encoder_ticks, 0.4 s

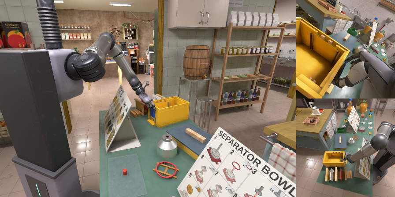R joints 119 -20 -17 106 -28 -33 167, 428 -295 115, 28 -23 -93, -63 -77 0, 38, tips 12 4 104, 12 73 105, 5 37 55, -8 35 49. Torso joints 829. Base. Camera -438 -627 517, 87 36 -34, 38 -93 -1
3403,1823,1850,3255,1734,1677,3953,38,12,4,104,12,73,105,5,37,55,-8,35,49,829,0,0,2048

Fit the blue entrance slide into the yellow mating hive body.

3349,1823,1836,3223,1738,1691,3968,23,12,12,104,12,65,105,5,37,55,-8,35,50,828,0,0,2048
